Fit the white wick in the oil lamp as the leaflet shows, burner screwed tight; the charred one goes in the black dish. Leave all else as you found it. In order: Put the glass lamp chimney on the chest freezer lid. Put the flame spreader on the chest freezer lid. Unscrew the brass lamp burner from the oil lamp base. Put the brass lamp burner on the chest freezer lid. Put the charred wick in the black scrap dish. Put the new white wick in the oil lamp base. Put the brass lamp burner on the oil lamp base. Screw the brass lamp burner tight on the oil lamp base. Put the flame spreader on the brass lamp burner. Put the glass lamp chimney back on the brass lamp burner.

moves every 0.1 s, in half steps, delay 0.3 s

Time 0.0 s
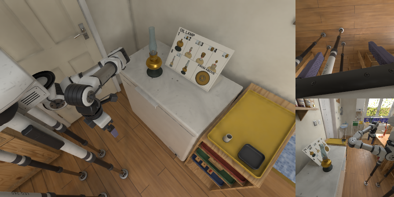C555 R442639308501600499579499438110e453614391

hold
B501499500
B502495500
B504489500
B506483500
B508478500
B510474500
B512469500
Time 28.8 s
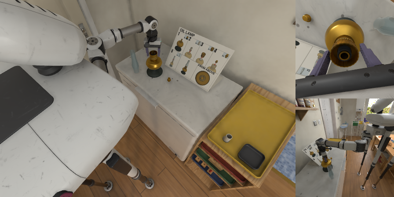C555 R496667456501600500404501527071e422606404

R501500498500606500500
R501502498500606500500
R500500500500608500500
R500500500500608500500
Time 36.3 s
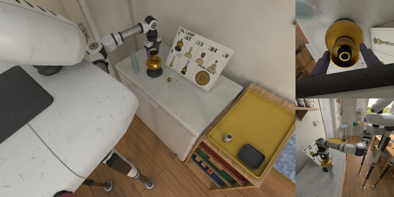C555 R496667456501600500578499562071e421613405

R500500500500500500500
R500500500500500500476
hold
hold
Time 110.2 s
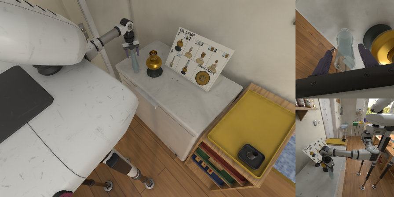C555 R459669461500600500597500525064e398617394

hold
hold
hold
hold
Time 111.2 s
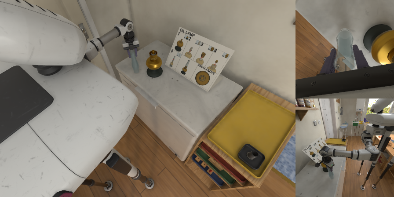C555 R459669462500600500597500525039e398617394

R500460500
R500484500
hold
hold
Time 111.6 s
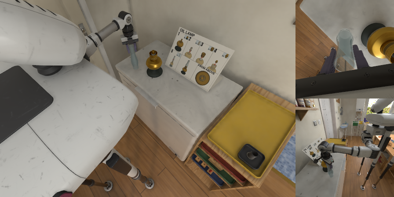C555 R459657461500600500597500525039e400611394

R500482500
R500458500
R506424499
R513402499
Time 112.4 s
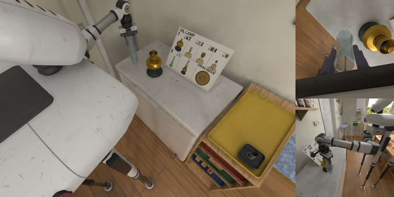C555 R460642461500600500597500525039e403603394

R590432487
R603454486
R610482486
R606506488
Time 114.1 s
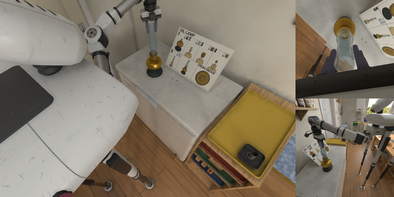C555 R496622456500600500597500525039e430592402

R500502500
R500502500
R500504500
hold
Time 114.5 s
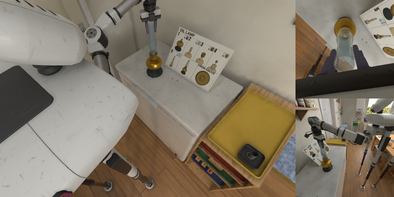C555 R496623457500600500597500525039e430592402

R500504500
R500504500
R500506500
R500508500
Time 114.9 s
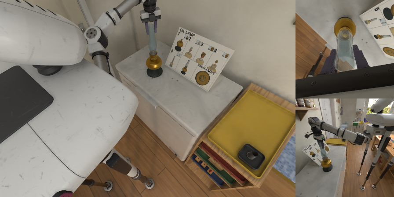C555 R496624457500600500597500525039e429593402

R500508500
R500508500
R498508499
R498508499
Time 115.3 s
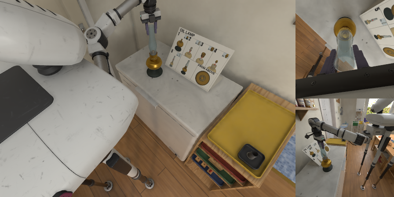C555 R496625457500600500597500525039e429593402

R500508500
R500508500
R500506500
hold
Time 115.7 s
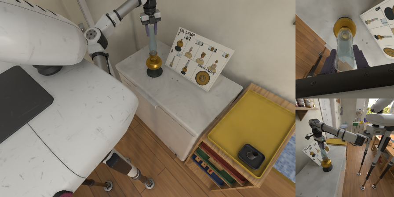C555 R496627456500600500597500525039e428594402

hold
R499502502500500500525
hold
hold
hold
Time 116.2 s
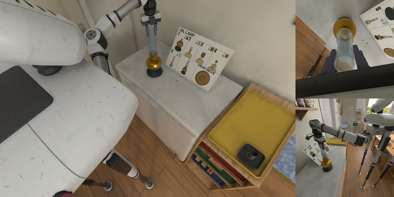C555 R496628456500600500597500525039e428595402

hold
hold
hold
hold
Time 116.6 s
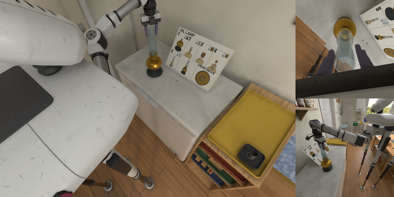C555 R496628457500600500597500525057e428595402

R500492500
R501476498
R501450498
R501422496
R492422476
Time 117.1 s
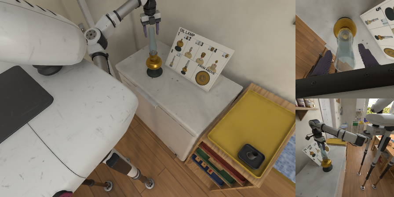C555 R496627457500600500597500525064e428594402

R482444440
R472472415
R469490405
R473502418
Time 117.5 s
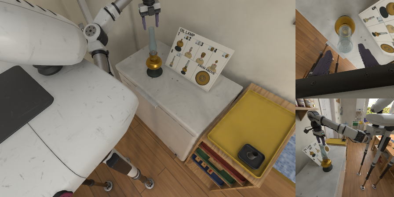C555 R495613453500600500597500525064e431588400

R482510440
R491512466e475498486
R495508485
hold
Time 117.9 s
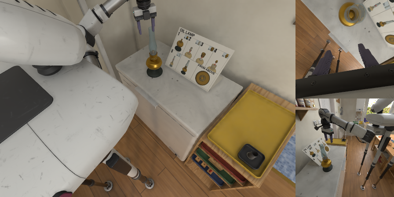C555 R489611436500600501597499525064e417586394

hold
hold
hold
hold
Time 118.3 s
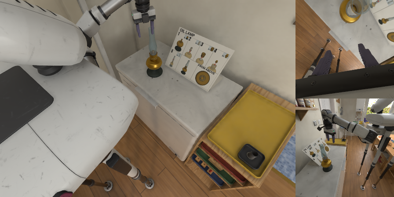C555 R488612433500600500597500525064e414585392

hold
hold
hold
hold
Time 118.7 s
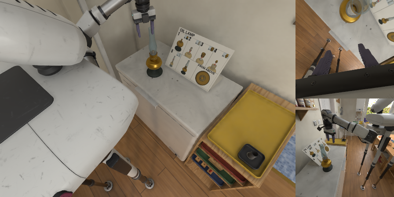C555 R488612433500600500597500525064e414585392

hold
hold
hold
hold
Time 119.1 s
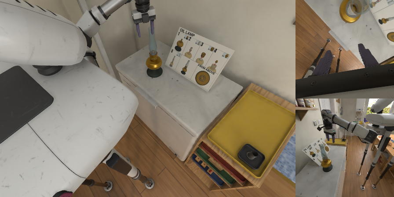C555 R488612433500600500597500525064e414586392

done
